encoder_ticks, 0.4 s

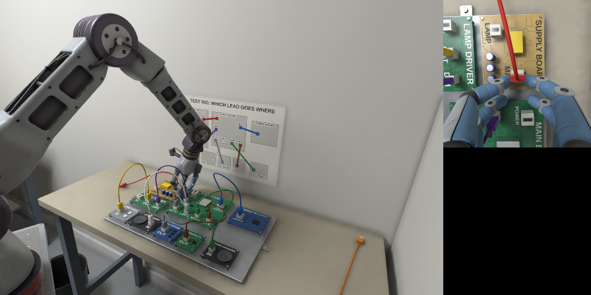R joints -11 40 100 22 46 -30, 832 172 43, -12 25 -96, 91 41 0, 13, tips 18 -13 145, 18 16 144, -18 24 146, -18 -24 147. Torso joints 369. Base. Camera 435 -581 531, 57 74 -35, 80 -60 3
1924,2503,3189,2300,2570,1710,13,18,-13,145,18,16,144,-18,24,146,-18,-24,147,369,0,0,2048

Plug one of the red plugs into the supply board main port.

1922,2503,3190,2294,2567,1716,22,18,-27,147,18,26,148,-18,24,146,-18,-24,146,369,0,0,2048
